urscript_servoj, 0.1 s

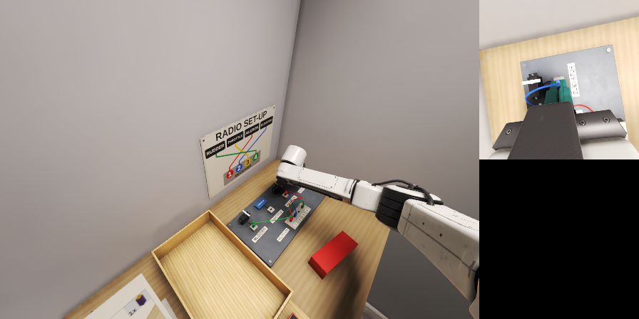R joints 80 58 -99 75 31 -76 97, 746 -492 52, 2 -48 -88, -100 -3 -1, 7. Torso joints 520. Base. Head -45 38. Camera 504 134 654, 56 -55 -61, -70 -71 0
servoj([1.4024, 1.0210, -1.7272, 1.3106, 0.5410, -1.3307, 1.6998])
rq_move(236)
set_torso([0.520])
set_base([0.000, 0.000, 0.0000])
set_head([-0.7781, 0.6615])

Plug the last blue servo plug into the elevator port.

servoj([1.3875, 1.0218, -1.7225, 1.2831, 0.5523, -1.3243, 1.6919])
rq_move(255)
set_base([0.000, 0.000, -0.0002])
set_head([-0.7756, 0.6625])
